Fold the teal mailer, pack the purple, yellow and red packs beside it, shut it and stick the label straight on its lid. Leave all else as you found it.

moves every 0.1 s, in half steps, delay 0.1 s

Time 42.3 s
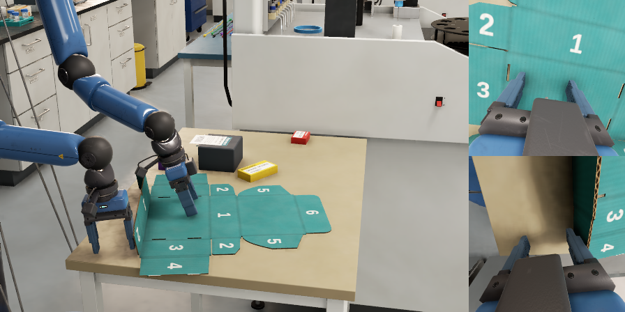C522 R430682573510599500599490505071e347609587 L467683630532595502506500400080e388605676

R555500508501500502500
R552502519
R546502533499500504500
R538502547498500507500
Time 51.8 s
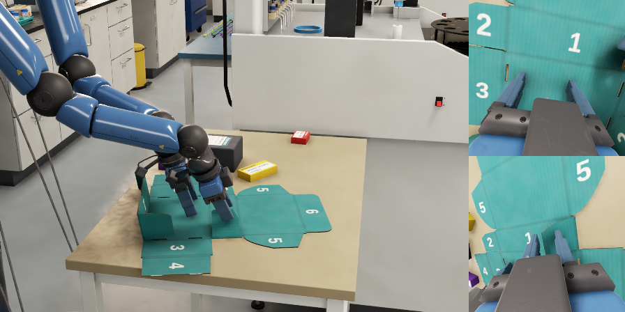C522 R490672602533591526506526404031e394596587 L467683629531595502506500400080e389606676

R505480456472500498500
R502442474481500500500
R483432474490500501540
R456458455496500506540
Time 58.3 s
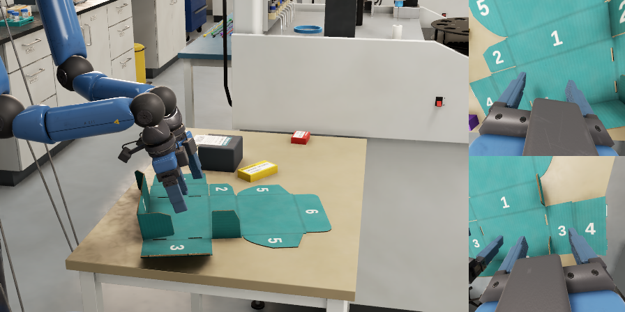C522 R465658590527596510507508401080e369607587 L465665631527596499452513413072e384607680

R508504550495500497500 L407488543516554503500
R506502551492500496500 L388498551516556503500
R506502553492500496500 L384500552514556504500
R506514551495500497500 L384500552514554504500
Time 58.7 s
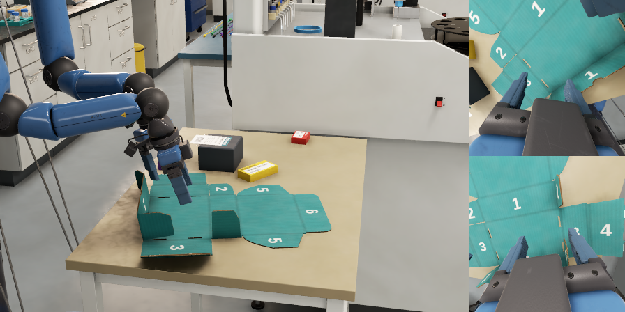C522 R466659601529596505507502400080e370606590 L445662640525597499421520442072e367609694

R506530544497500497500 L386500551516554505500
R504558526 L388504549516554505500
R502582508500500500500 L396516544513550506500
R500588500 L432554530508534512500
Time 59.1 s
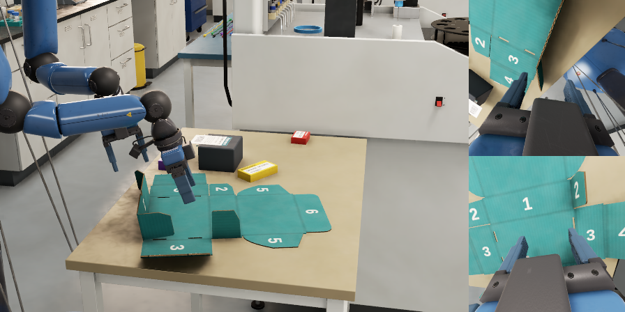C522 R467669609531595502507500400080e372606592 L419662651522598501404521482072e351606711

R499580498 L471588514503514516500
R499560498 L499590511500502515500
R501538497 L520572517499500511500
R499520498 L538540528
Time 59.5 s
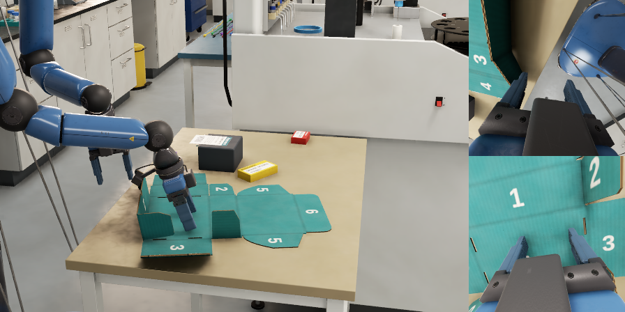C522 R468683609531595502507500400080e375605593 L414679655512599501401512493072e351606708

L555512533
L559502525
L556500511
L556500497501500502500
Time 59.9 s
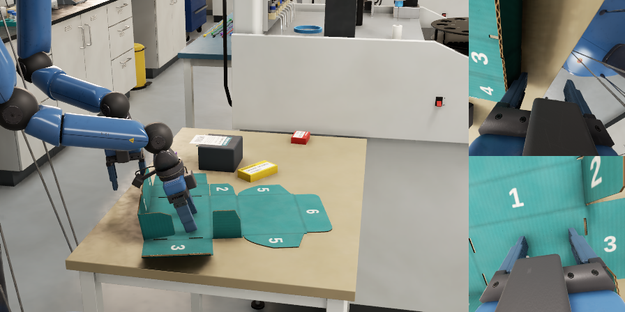C522 R468683609531595502507500400080e375605592 L425682661511599500401511493072e354608701

L556502484499500504500
L549502469499500504500
L543502457500500506500
L530502448501500508500
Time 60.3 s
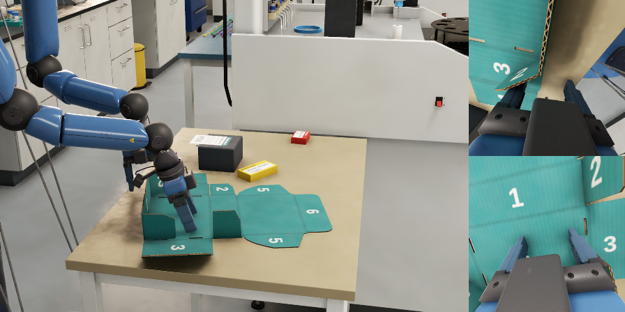C522 R468683609531595502507500400080e375605593 L435682656508600500401508493072e365609694

L521502441500500506500
L510492421499500504500
L505482406499500503460
L503484436500500500460
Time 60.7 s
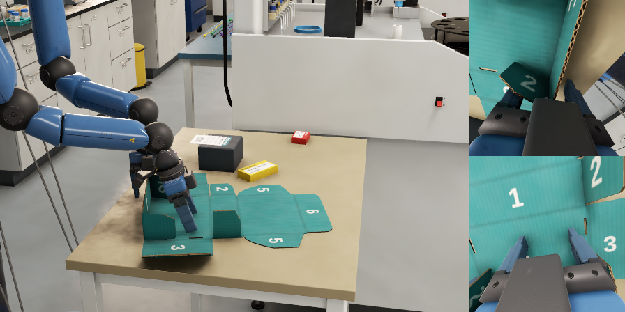C522 R468683609531595502507500400080e375605593 L439681641504600500400504493072e375609687

L501494479500500500460
hold
L503502501501500502460
L502502499501500502460
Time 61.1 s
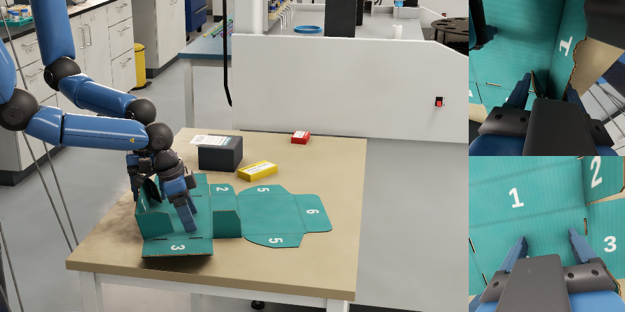C522 R468683609531595502507500400080e375605593 L439680636504600500400504493045e376609686

L504502499500500500490
L504502499500500500490
L504502499500500500490
L504502499500500500490
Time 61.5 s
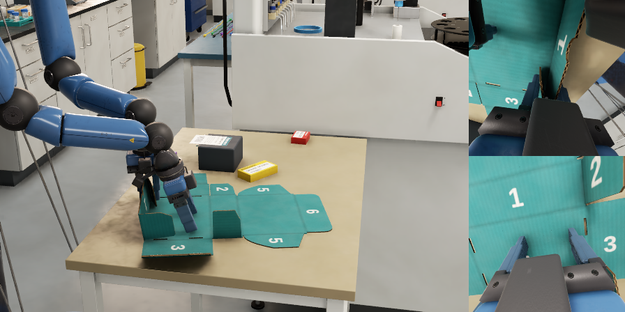C522 R468683609531595502507500400080e375605593 L439680636504600500400504493016e376609686

L502502499500500500478
hold
hold
hold
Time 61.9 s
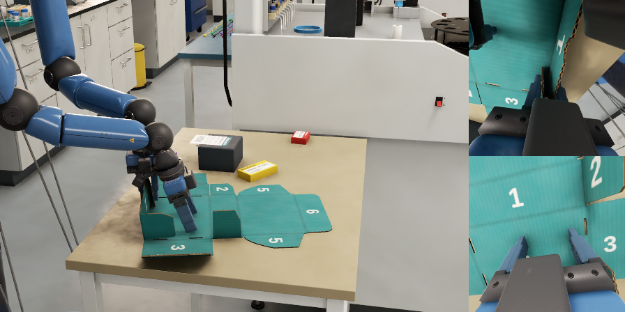C522 R468683609531595502507500400080e375605593 L439680635504600500400504493020e376609686

hold
hold
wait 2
L504500499499502503537
hold
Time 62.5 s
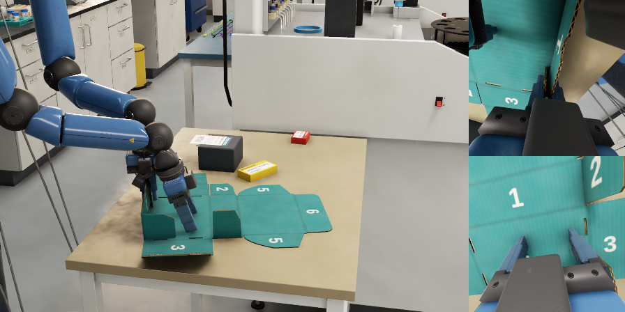C522 R468683609531595502507500400080e375605593 L439680635504600500400504492015e376609686

hold
hold
hold
L503502501500500500500
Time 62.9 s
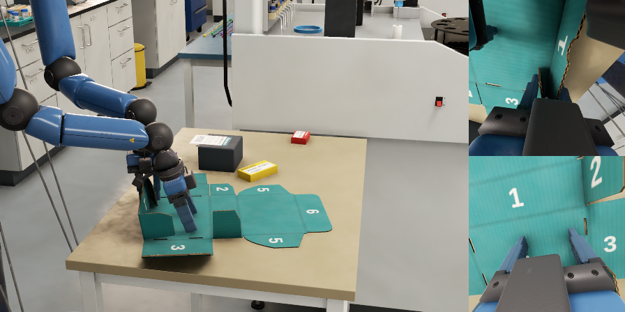C522 R468683609531595502507500400080e375605593 L439680635504600500400504493046e376609686

hold
hold
L504494499501500497500
L508458499501500483500
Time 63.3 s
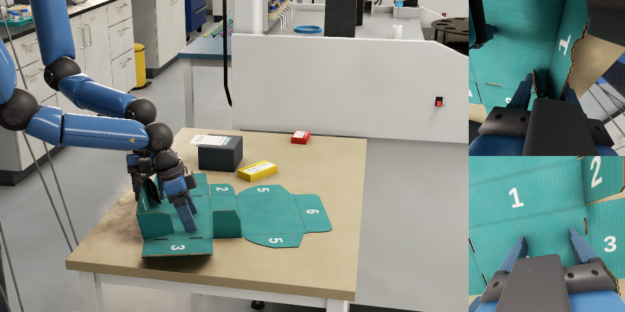C522 R468683609531595502507500400080e375605593 L439679636505600500400505493052e376609686

L513420502501498470540
L521414519500488473540
L531428538494476483540
L545454561488460502540
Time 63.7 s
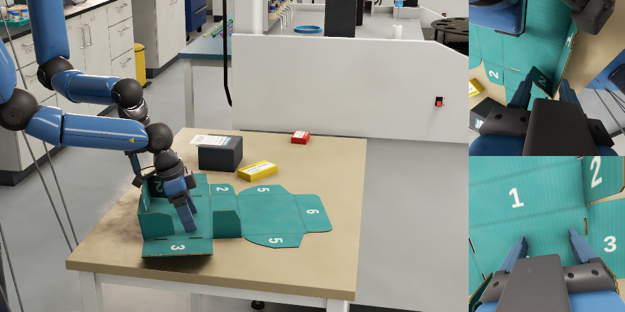C522 R468683609532595502507500400080e375605593 L443662640523597500404523483056e369609692

L555480573482450516538
L562496568480440517500
L568504556480434511500
L571510538480430504500
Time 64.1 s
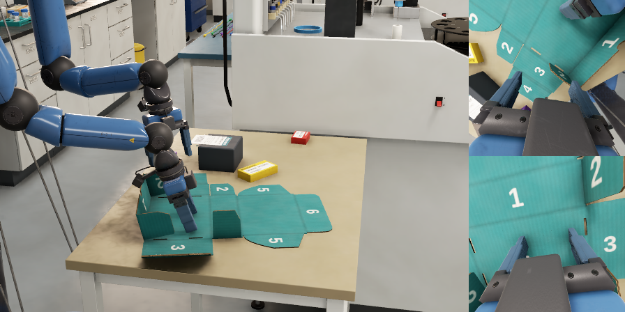C522 R468683609531595502507500400080e375605593 L455659654515599493420508441094e374609690

L571516523482428497500
L572520515485428492500
L571520513485430492500
L571520513485430492500
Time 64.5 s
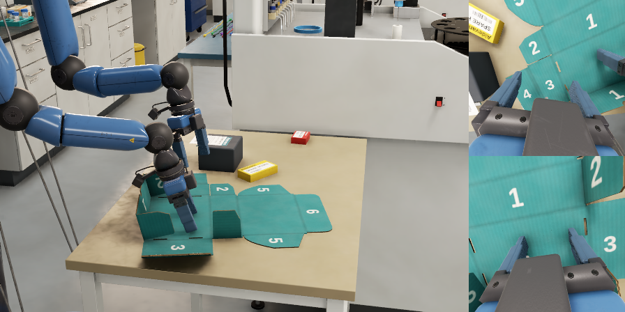C522 R468683609531595502507500400080e375605593 L471663659523597490463499407094e382608688

L571526511487430492500
L557546509489444493500
L540562506492460494500
L520544502495478497500
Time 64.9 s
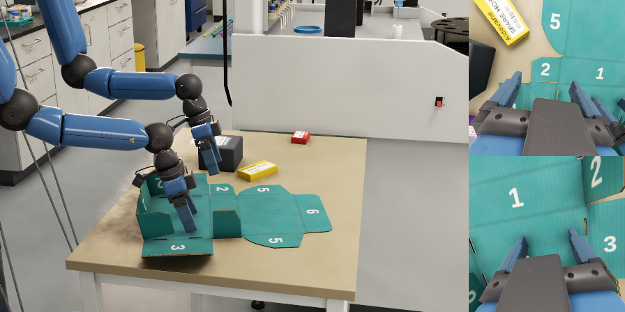C522 R468683609531595502507500400080e375605593 L483672661531595493505492400094e389607687

L506516500
hold
hold
hold
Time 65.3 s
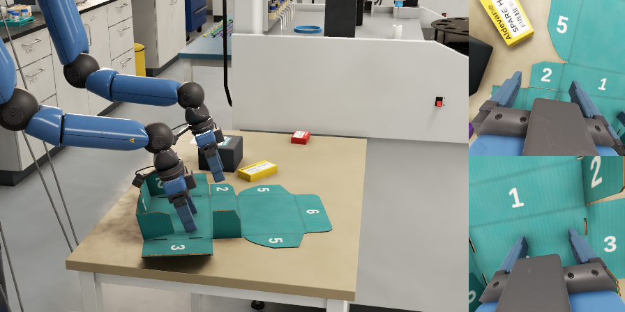C522 R468683609531595502507500400080e375605593 L483674661532595493507491401094e389607687

hold
L505502496
L507504496
hold
hold
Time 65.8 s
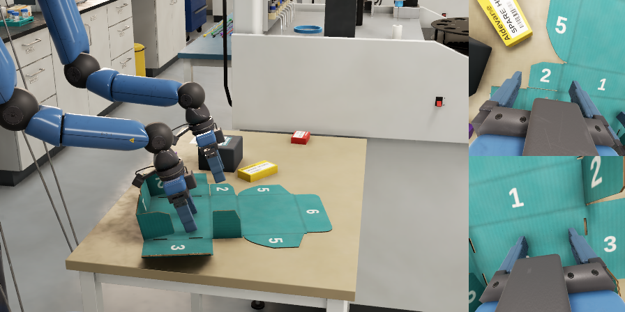C522 R468683609531595502507500400080e375605593 L484674661532595494507491401094e390606686

hold
L505528496503500501500
L506550494504502501500
L506546494
L504530494
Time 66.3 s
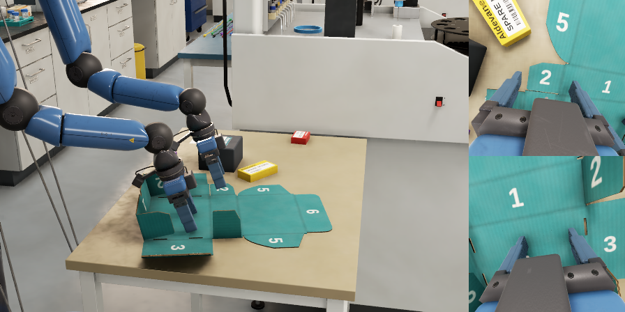C522 R468683609531595502507500400080e375605593 L484681660531595495507493400094e393606685

R497520499 L503516491
L502508487
R496520501 L503508484
L505506484
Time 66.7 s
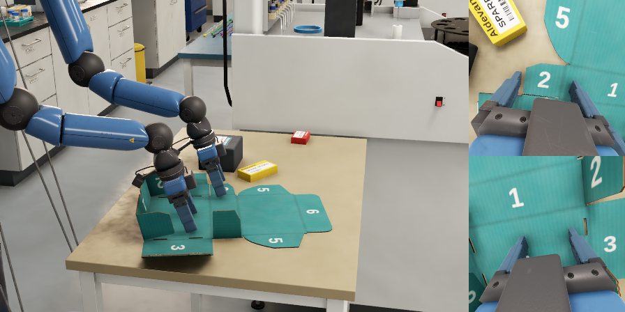C522 R468683609531595502507500400080e375605593 L484683659532595496507494400094e394605684

R497520503 L505504484
R497520505 L505500488
L505494488491500499500
R496520506 L505488488487500498500
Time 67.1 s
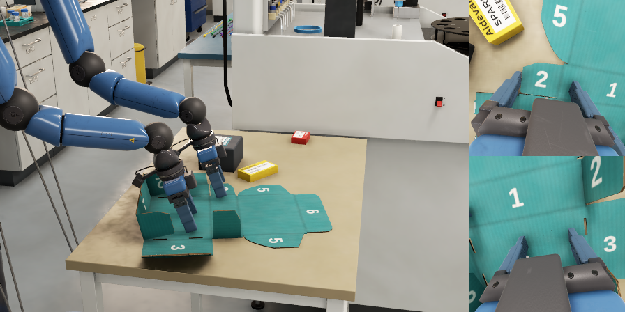C522 R468683609531595502507500400079e375605593 L484683658531595497507495400094e394605684

L505482488483500499500
L504478486481500500500
L503472484481500500500
L504468480480500498500
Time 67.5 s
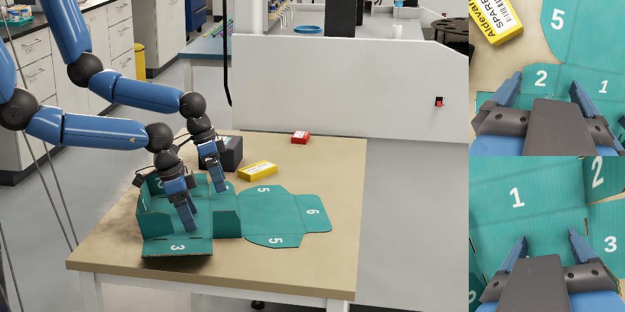C522 R468683609531595502507500400078e375605593 L485679657532594488506485401094e391606686

L504466473485500499500
L504466467
L505468458
R498520501 L506472460
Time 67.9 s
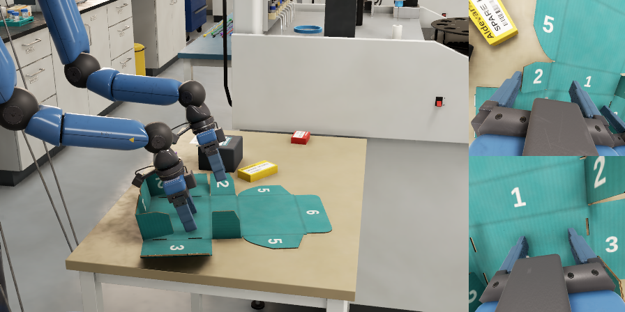C522 R468683609531595502507500400078e375605593 L485671653533593482506479402094e390606686

R497520499 L507476462
L505482463
R499520496 L507490464
L507496464498500501482
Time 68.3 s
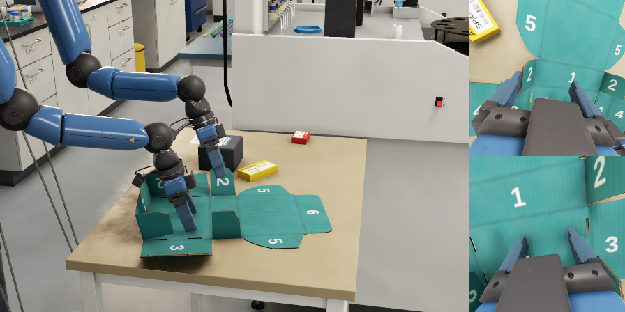C522 R468683609531595502507500400078e375605593 L485666644533593481506478403094e392606683

R498520494 L507502470493498498500
L511510475487498494464
L513520481486498494500
L513528487484500497460
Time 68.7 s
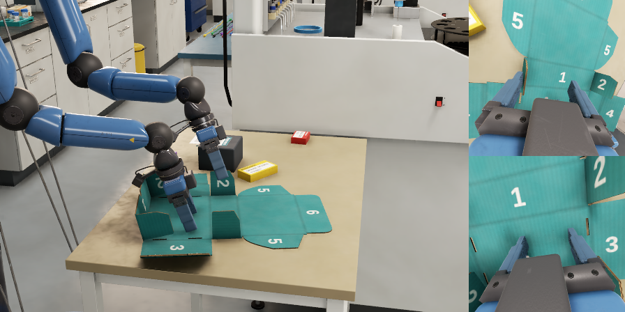C522 R468683609531595502507500400078e375605593 L487666639536590476507472404074e393605683

L510536493483500499473
L506540494485500499480
L504538492489500499500
L503536489
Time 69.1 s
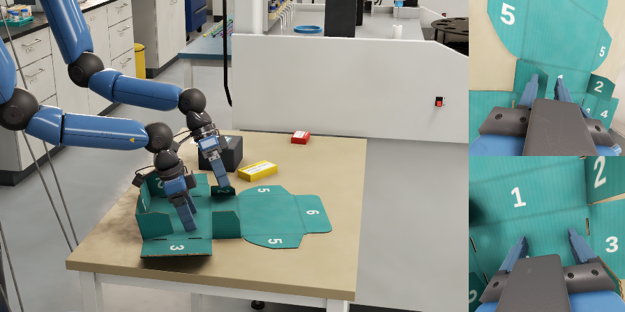C522 R468683609531595502507500400078e375605593 L488674637537586466506461408032e394605683

L505534488503500501500
L505532488506500500500
L504522492
L503508497
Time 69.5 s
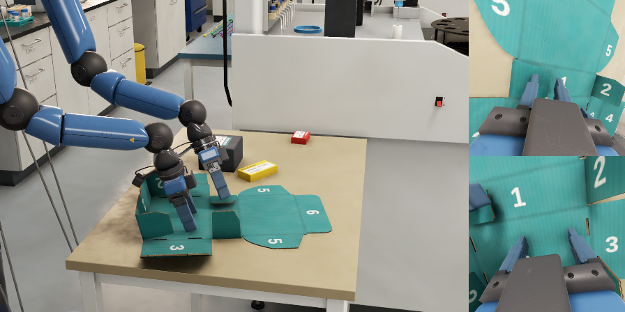C522 R468683609531595502507500400078e375605593 L488680635537587467506462408033e396604682

L503492503503500503500
L502474512509500503500
L502458525517500501500
L500456534523500501500
